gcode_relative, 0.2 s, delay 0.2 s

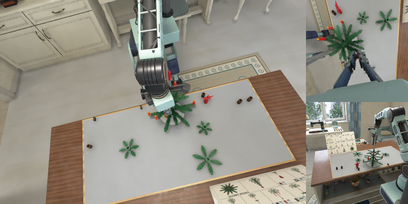R 591 -45 240, -2 9 -100, 100 9 -1, 11. Camera 842 -82 849, -44 -1 -90, 23 97 -13

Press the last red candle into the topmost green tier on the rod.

G91 G1 X0.8 Y0.5 Z-10.9 A0.4 B0.3 C0.0 S0.0
